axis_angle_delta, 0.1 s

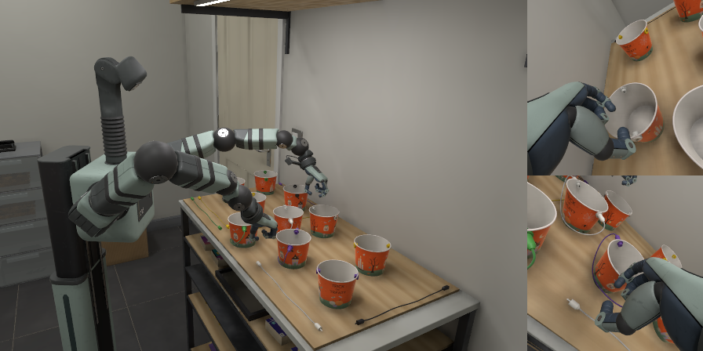R 505 -61 111, -9 15 -98, 87 49 0, 14, tips 14 21 90, 14 58 91, 6 36 62, -8 34 55. L 693 232 142, -10 -18 -98, -86 50 -1, 17, tips 14 -19 90, 14 -60 91, 5 -37 62, -8 -34 55. Base. Camera 527 -1122 677, -2 95 -32, 100 3 2

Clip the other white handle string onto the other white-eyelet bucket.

right position: -0.1 0.2 -0.2; gripper: 1.3; thumb: 0.0 -0.1 0.0; index: 0.0 0.0 0.0; middle: 0.0 0.0 0.0; ring: 0.0 0.0 0.0
left position: 0.0 0.0 0.0; gripper: 1.7; thumb: 0.0 0.1 0.0; index: 0.0 0.0 0.0; middle: 0.1 0.0 0.0; ring: 0.0 0.0 0.0
base: 0.0 0.0 0.0
